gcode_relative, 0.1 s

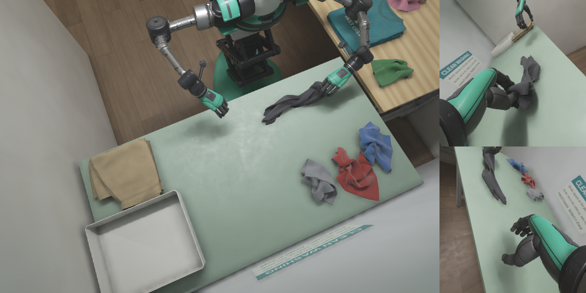R 458 -408 122, -1 0 -100, 71 70 0, 60, tips 15 9 124, 21 84 126, 4 84 125, -12 85 122, -27 87 109. L 563 98 74, 8 -34 -94, -22 91 -35, 0, tips 17 -48 120, 21 -63 126, 4 -60 125, -12 -54 122, -27 -56 109. Base. Camera 944 -578 1206, -27 10 -96, 40 92 -2

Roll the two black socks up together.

T1 G91 G1 X0.0 Y0.0 Z0.0 A0.0 B0.0 C0.0 S60.0
T2 G91 G1 X1.7 Y5.9 Z-5.6 A0.1 B-0.1 C0.2 S0.0
